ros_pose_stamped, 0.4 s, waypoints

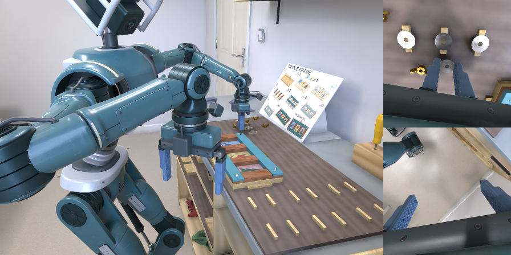R 300 -330 194, 0 0 -100, 94 -34 0, 110. L 435 402 33, 0 1 -100, 16 -99 0, 24. Base. Camera 368 -844 515, -12 92 -36, 99 12 -2
right_pose: {position: {x: 0.2997, y: -0.3304, z: 0.1940}, orientation: {x: -0.820, y: -0.573, z: -0.001, w: 0.002}}
right_gripper: {position: 0.1100}
left_pose: {position: {x: 0.4352, y: 0.4025, z: 0.0334}, orientation: {x: -0.997, y: -0.080, z: -0.002, w: 0.003}}
left_gripper: {position: 0.0237}
base: {forward: 0.0000, left: 0.0000, turn_left: 0.000}

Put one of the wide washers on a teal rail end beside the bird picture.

right_pose: {position: {x: 0.2995, y: -0.3306, z: 0.1941}, orientation: {x: -0.820, y: -0.573, z: -0.001, w: 0.002}}
left_pose: {position: {x: 0.4151, y: 0.3758, z: 0.0879}, orientation: {x: -0.997, y: -0.080, z: -0.002, w: 0.002}}
left_gripper: {position: 0.0207}
